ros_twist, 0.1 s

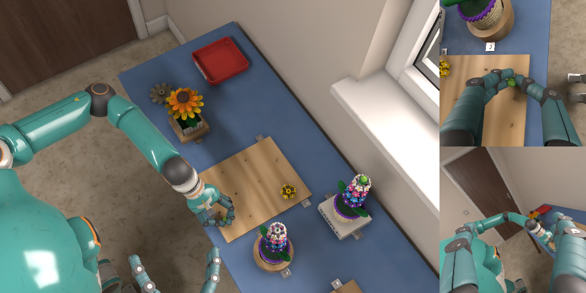R 311 -222 1218, 35 93 -7, 83 -35 -43, 126, tips 0 -75 146, 12 74 147, -12 74 147. L 486 -88 818, 25 -49 -84, -95 3 -30, 5, tips 0 11 145, 12 -6 144, -12 -14 147. Base. Camera 304 -453 2014, 22 42 -88, 83 -55 -5

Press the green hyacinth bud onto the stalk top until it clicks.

right_twist: {linear: {x: 0.000, y: 0.000, z: 0.000}, angular: {x: 0.00, y: 0.00, z: 0.00}}
right_gripper: {position: 0.126}
right_thumb: {thumb_x: 0.000, thumb_y: 0.000, thumb_z: 0.000}
right_index: {index_x: 0.000, index_y: 0.000, index_z: 0.000}
right_middle: {middle_x: 0.000, middle_y: 0.000, middle_z: 0.000}
left_twist: {linear: {x: 0.034, y: -0.026, z: 0.105}, angular: {x: 0.00, y: 0.00, z: 0.31}}
left_gripper: {position: 0.000}
left_thumb: {thumb_x: 0.000, thumb_y: 0.000, thumb_z: 0.000}
left_index: {index_x: 0.000, index_y: 0.000, index_z: 0.000}
left_middle: {middle_x: 0.000, middle_y: 0.012, middle_z: -0.001}
cmd_vel: {linear: {x: 0.000, y: 0.000}, angular: {z: 0.00}}
